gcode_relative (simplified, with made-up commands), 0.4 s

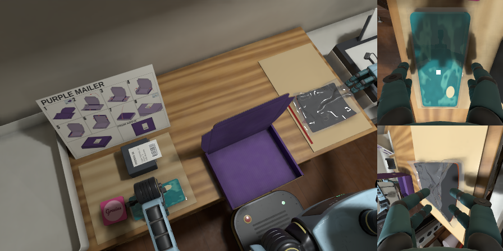R 483 -413 80, -1 74 -67, 0 -67 -74, 35, tips 19 -26 131, 19 25 131, -19 24 131, -19 -25 131. L 369 533 35, -1 0 -100, 100 0 -1, 112, tips 19 66 131, 19 -66 132, -19 -66 131, -19 66 132. Base. Camera 227 455 1030, 35 -14 -93, -38 -92 0

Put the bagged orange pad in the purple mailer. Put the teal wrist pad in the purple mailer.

T1 G91 G1 X-0.3 Y18.3 Z-11.8 A0.7 B-0.2 C-0.2 S12.3
T1 M100 (thumb) 0.0 12.2 0.5
T1 M100 (index) 0.0 -11.3 0.6
T1 M100 (middle) 0.0 -11.3 0.6
T1 M100 (ring) 0.0 11.4 0.6
T2 G91 G1 X-0.3 Y-0.3 Z-4.6 A0.0 B0.0 C0.0 S105.2
T2 M100 (thumb) 0.0 -6.3 -0.5
T2 M100 (index) 0.0 5.2 0.0
T2 M100 (middle) 0.0 5.2 0.0
T2 M100 (ring) 0.0 -4.5 -0.3
